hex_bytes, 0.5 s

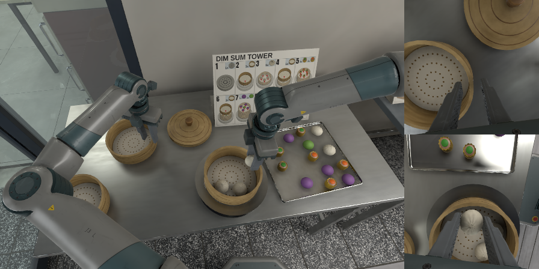R 156 648 351, 1 100 1, 11 1 -99, 41. L -205 705 481, 0 100 0, 95 0 -31, 34. Base. Camera 802, -1 82 57, 100 1 0

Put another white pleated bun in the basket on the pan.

7F081B8027F97ED7F6B09800800800800800800BB3800800800
